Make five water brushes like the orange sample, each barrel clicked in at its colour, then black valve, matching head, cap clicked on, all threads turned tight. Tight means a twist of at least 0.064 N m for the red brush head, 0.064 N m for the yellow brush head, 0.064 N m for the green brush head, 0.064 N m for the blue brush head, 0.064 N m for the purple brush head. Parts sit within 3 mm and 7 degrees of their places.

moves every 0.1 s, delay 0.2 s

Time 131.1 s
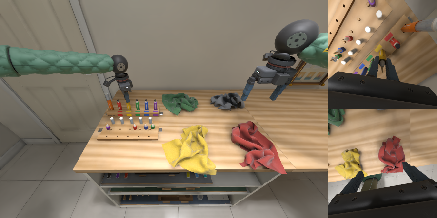C540 R594572349500600500600500503110e688546270 L443608397500600500461500592020e344527322

L499499499501558500500e502507504
L499499499500558500500
L499499499500558500500e502507504
L499499499500558500500
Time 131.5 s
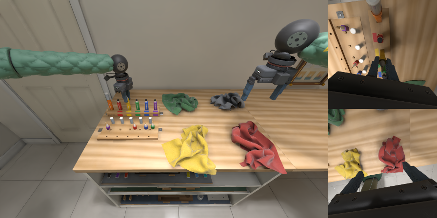C540 R594572349500600500600500503110e688546270 L443608396500600500541500591020e343530322

L499499499500559500500e502507504
L499499499500557500500
L499499499500557499500e502508504
L499499499500557499500
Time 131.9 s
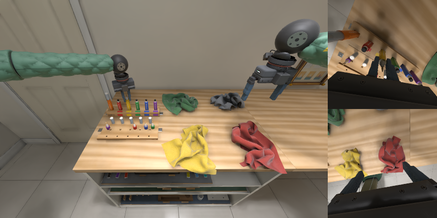C540 R594572349500600500600500503110e688546270 L443608397500600500595500530020e342532323

L499499499500558500500e502507504
L499499499500555500500e504505505
L499499499500534500500
L499499499
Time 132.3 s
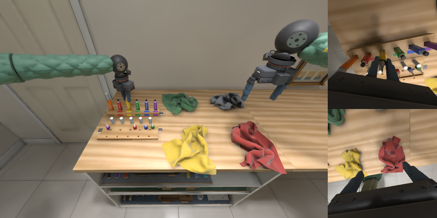C540 R594572349500600500600500503110e688546270 L443608397500600500586500449021e342535323

hold
hold
L499499499501501500510
L499499499501501500509
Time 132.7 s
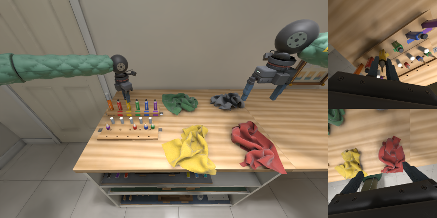C540 R594572349500600500600500503110e688546270 L443608397500600499568500426021e342535323

L499499499500500500500
hold
L499499499500489500500
L499499499500470500500e503498503
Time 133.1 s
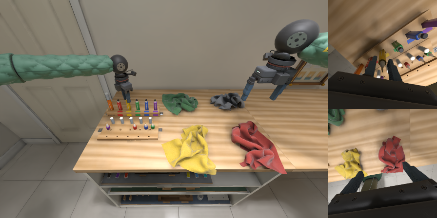C540 R594572349500600500600500503110e688546270 L443608397500600500567500426030e342536323

L499499499500456500500
L500498499500450500500e505496504
L500498499500450500500
L499498499500449500500e505497504
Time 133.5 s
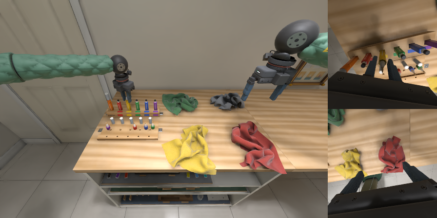C540 R594572349500600500600500503110e688546270 L443608397500600500593500463030e342535323

L499499499500449500500
L499499499500449500500e505496504
L499499499500450500500
L499498499500450500500e505496504
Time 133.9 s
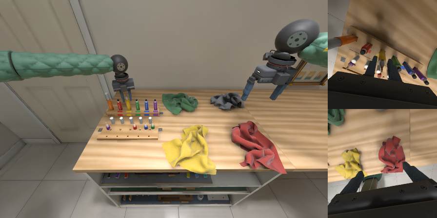C540 R594572349500600500600500503110e688546270 L443608397500600500593500536030e342533322

L499499499500450500500
L499498499500449500500e505496504
L499499499500450500500
L499499499500450501500e505496504
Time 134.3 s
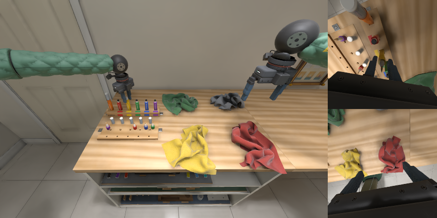C540 R594572349500600500600500503110e688546270 L443608397500600500546500589030e343530322

L499499498500450500500
L499498499500451500500e505497504
L499492499500461500500
L499480499500479500500
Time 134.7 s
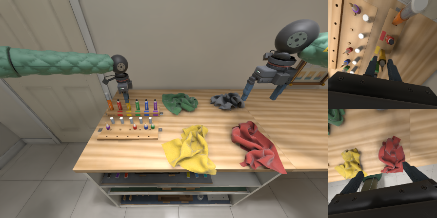C540 R594572349500600500600500503110e688546270 L443608396500600500475500597030e343528322

L499473498500494500500e504489500
L499471499500498500500
L498479496500494500500
L494490492500488500500
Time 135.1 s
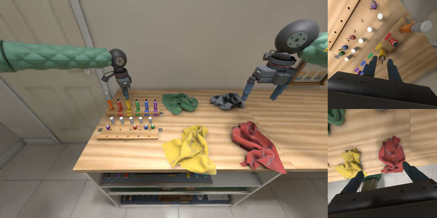C540 R594572349500600500600500503110e688546270 L443600396500600500449500586030e343524321

L488498485500484500500
L483502479500482500500e487502487
L479503472500481500500e482502481
L475505467500481500500e477505475
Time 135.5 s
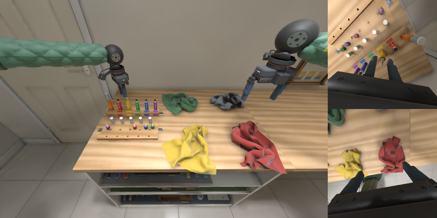C540 R594572349500600500600500503110e688546270 L440597392500600500435500576030e341522318

L473508464500481500500e475509472
L472511463500481500500e476510471
L473514464500480500500e477511471
L476517468500481500500e480513474
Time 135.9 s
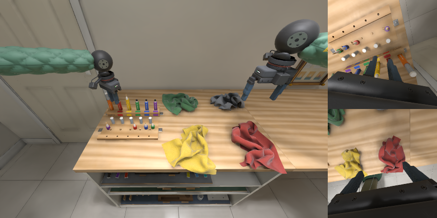C540 R594572349500600500600500503110e688546270 L430600379500600500416500554030e331524307

L479523472499481500500e483516479
L483527478499481500500e487516485
L489527486500484500500e494512494
L494524492500489500500
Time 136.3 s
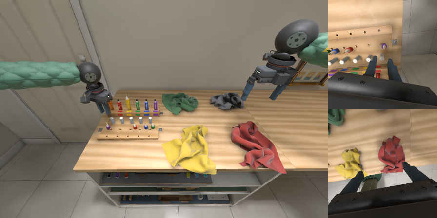C540 R594572350500600500600500503110e688547271 L421609367500600500404500529030e321529294

L498515497500493500500
L499507498
hold
hold
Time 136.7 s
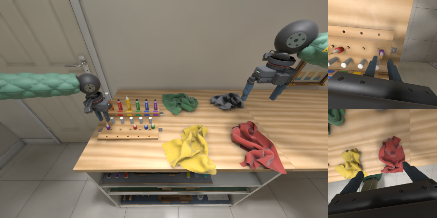C540 R594572350500600500600500503110e688546271 L419617364500600500401500514030e319534291

L500498499
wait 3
L500499499
hold
hold
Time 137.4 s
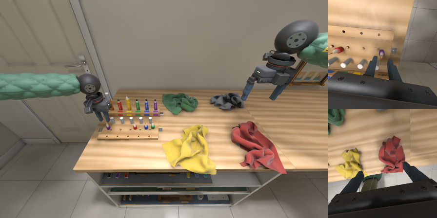C540 R594572350500600500600500503110e688546271 L419618364500600500401500514030e319534291

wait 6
L500508499
L501518499
L501522499
L500519499
L500515499e504502508
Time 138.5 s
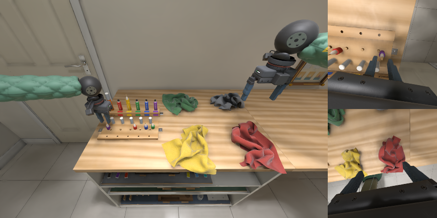C540 R594572350500600500600500503110e688546271 L419621364500600500401500514030e319535293

L500512498
L500510499
L499510499
hold
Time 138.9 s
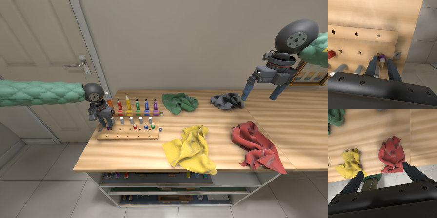C540 R594572350500600500600500503110e688546271 L419629364500600500401500514030e320537294

L500501499
L500500499
L500500499500500500471
hold
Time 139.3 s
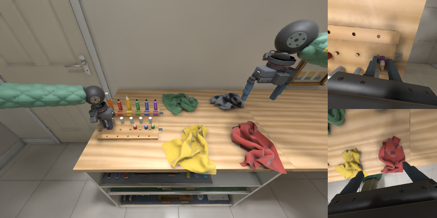C540 R594572350500600500600500503110e688546271 L419631364500600500401500514029e320538295

hold
hold
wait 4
L500490499500498500500
L502479500500495500500
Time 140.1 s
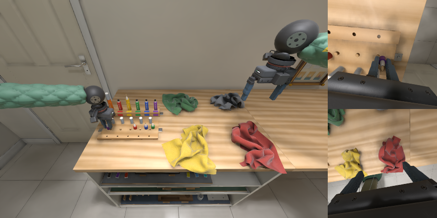C540 R594572350500600500600500503110e688546271 L419631364500600500401500514020e320538295

L510467504500490500500
L519461509500485500500e513481517
L528460514500483500500e520478526
L534463517500484500500e525477531
